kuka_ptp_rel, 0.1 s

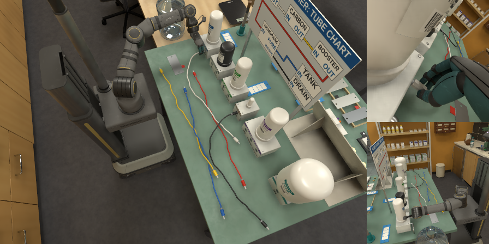R joints 113 -71 96 64 27 92 98, 520 141 45, 11 -12 -99, -7 -99 11, 8, tips 13 30 103, 20 51 105, 6 50 105. Torso joints 391. Base. Camera 126 -673 1043, 14 39 -91, 94 -34 0

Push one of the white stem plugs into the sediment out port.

PTP_REL {A1 -0.52, A2 0.08, A3 -0.10, A4 0.66, A5 -0.05, A6 -0.16, A7 -0.03}
GRIP(0.0)
